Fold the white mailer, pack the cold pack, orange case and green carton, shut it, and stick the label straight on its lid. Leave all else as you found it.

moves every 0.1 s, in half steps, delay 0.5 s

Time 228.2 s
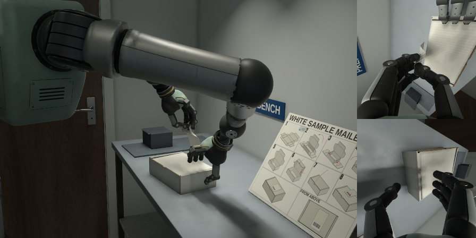C512 R519608545466576555460436565070t500455645i523543646m500543647r477544647e533523436 L511579577548582530430557457000t500505644i523497644m500492647r477503644e424502605

hold
R498498501 L496498501
Lm500514494
R496498501 L496498501
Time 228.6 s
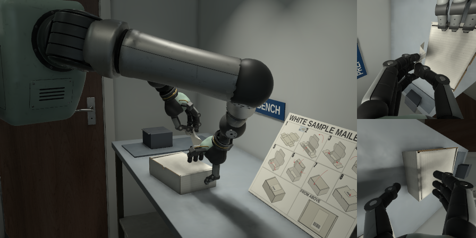C512 R518608546466577555460436565070t500455645i523543646m500543647r477544647e533522436 L511579577549582530430557458000t500505644i523497644m500492647r477503644e424502605

R496498501
hold
R495510497500502500500 L494506495
R490532495500504500500 L487522491500502500500
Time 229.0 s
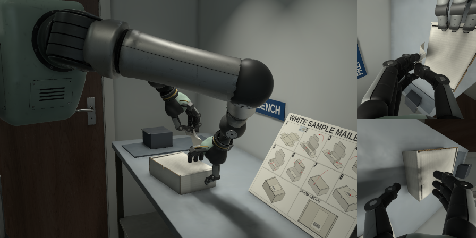C512 R519608546466576555460436565070t500455645i523543646m500543647r477544647e532522437 L511579577549582530430557458000t500505644i523497644m500492647r477503644e424502605

R489544491 L479534485
R493542490500502500500 L470538484498502501500
R498534492 L468536482
R498522494 L463536482
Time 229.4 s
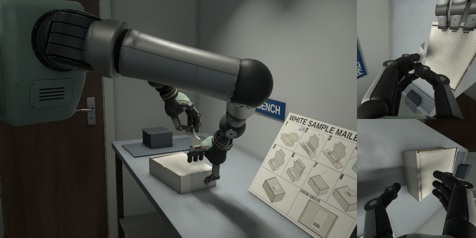C512 R518609546467576555460436565070t500455645i523543646m500543647r477544647e532523437 L511580577549582530430557458000t500505645i523497644m500492648r477503644e424502605

R499514496r500498500 L465536481t500490495m500509497
R499512496i500497500m500497500 L468538482
Ri500496500m500495500r500495500 L471542486499500502500e499520496
Ri500495501 L475546486496500507500m500511496
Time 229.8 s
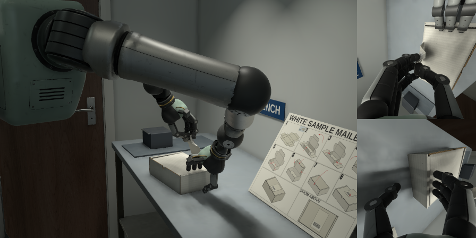C512 R517617544467576556462436566070t500455645i523544646m500543647r477544647e531527436 L507587574549582529429557458000t500506645i523497644m500491648r477503644e423507606

Ri500494501m500494501r500493501 L483534490496502507500t500496498m500506498
Ri500493501m500493501r500493501 L490516495t500501500m500501500
Ri500493500r500492501 Li500499500m500499500r500499500
Ri500492500m500492500r500492501 L498498501t500501500
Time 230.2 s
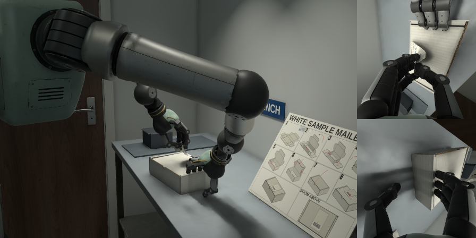C512 R517618544467575557462434565074t500455645i523547646m500547646r477547646e531528436 L499595570549582528429557458000t500505644i523498644m500492648r477503644e422512606

Rm500492500r500492501 Lt500501500i500498500m500499500r500498500
Ri500492500m500492500r500491501 Lt500502500i500498500m500498500r500498500
Ri500492499m500492500r500491500 Lt500506500i500494501m500495500r500494501
Ri500492499m500491500r500491500 Lt500511500i500490502m500494499r500487502
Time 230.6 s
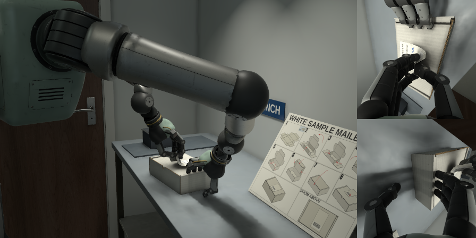C512 R517618544467575557462434565073t500455645i523546647m500546647r477546646e531528436 L497601569546585527427553458000t500506645i523497644m500491648r477503644e422515605

Ri500492499r500491500 Lt500512500i500490502r500486502
Rr500491500 Lt500511500m500498499
Ri500492500r500491500 Lt500508500i500497500r500494501
Li500499500m500500499
